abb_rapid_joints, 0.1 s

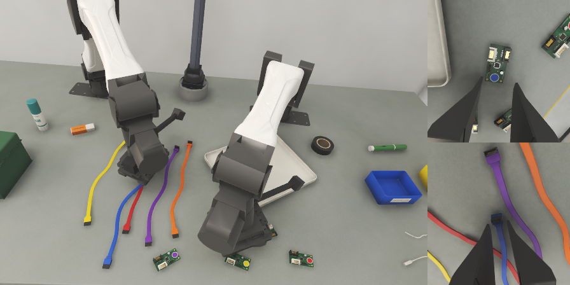R joints 35 37 79 67 87 54, 351 -39 19, -8 2 -100, 33 94 -1, 23. L joints 18 56 46 81 100 -47, 505 219 23, 0 18 -98, 91 41 7, 41. Camera 793 104 570, -70 -1 -71, -10 99 9
T_ROB_R: MoveAbsJ [35.3,37.5,79.0,66.5,86.7,54.3], vmax, fine, tool0;
T_ROB_R: g_MoveTo 22.8;
T_ROB_L: MoveAbsJ [17.9,56.4,45.8,81.2,99.6,-47.4], vmax, fine, tool0;
T_ROB_L: g_MoveTo 41.3;

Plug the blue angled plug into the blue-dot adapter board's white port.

T_ROB_R: MoveAbsJ [35.3,37.5,79.7,65.7,86.7,54.3], vmax, fine, tool0;
T_ROB_L: MoveAbsJ [17.9,56.8,46.2,80.9,99.2,-47.1], vmax, fine, tool0;
